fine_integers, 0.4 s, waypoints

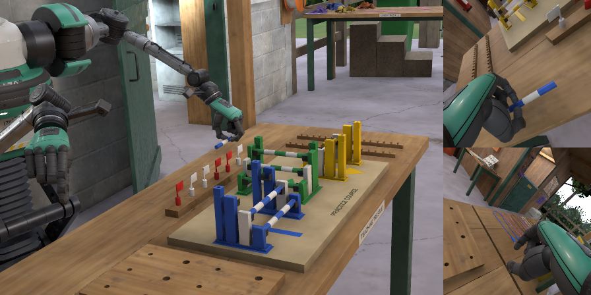R 570 -157 972, 35 -24 -91, 74 -52 42, 12, tips 15 28 124, 15 66 125, 6 43 74, -10 40 66, -21 39 60. L 261 605 820, 0 -1 -100, -96 -28 0, 1, tips 18 -35 106, 19 -57 107, 6 -44 64, -10 -41 57, -22 -41 52. Base. Camera 1454 -657 1345, -67 68 -30, 73 68 -6
57010,-15708,97172,24312,12650,2843,1206,1467,2775,12443,1520,6623,12510,645,4339,7412,-988,3997,6563,-2147,3918,5978,26123,60473,81976,25095,-18783,132,51,1779,-3508,10576,1875,-5715,10708,644,-4403,6370,-958,-4106,5725,-2161,-4097,5161,0,0,0

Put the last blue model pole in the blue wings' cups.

57006,-15725,97190,24314,12652,2846,1156,1481,2781,12444,1508,6592,12502,639,4350,7434,-990,4004,6514,-2127,3918,5981,29215,57599,90532,25095,-18790,141,0,1852,-3944,10383,1949,-5329,10531,645,-4442,6312,-1059,-4197,5638,-2127,-4095,5146,4,14,-1
